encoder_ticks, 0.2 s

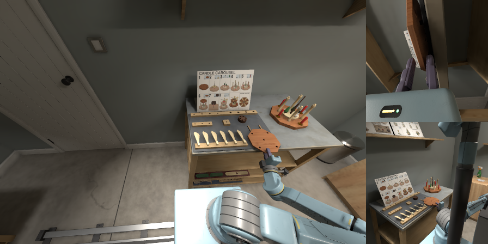R joints 113 83 45 139 -42 -66 -120, 349 -318 13, 97 -25 1, 1 0 -100, 24. Torso joints 493. Base. Camera 19 181 660, 68 -3 -73, -5 -100 0
3331,2994,2563,3628,1575,1299,684,24,493,0,0,2048

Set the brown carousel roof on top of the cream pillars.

3313,2991,2577,3618,1598,1299,683,24,493,0,0,2048
